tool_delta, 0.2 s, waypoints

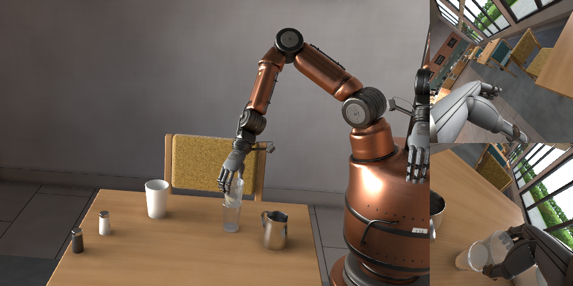R 98 799 1532, 0 100 0, -59 0 -81, 55, tips 12 6 104, 17 74 105, 3 73 105, -10 69 102. L 495 541 1165, 0 100 0, 32 0 95, 81, tips 13 10 103, 18 -89 104, 3 -89 105, -11 -90 102. Camera 952, 2 39 92, 100 -5 0

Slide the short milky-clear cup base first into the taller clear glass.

R500499505500500500485t501510500i501494500m500497500r500501500 L500500500
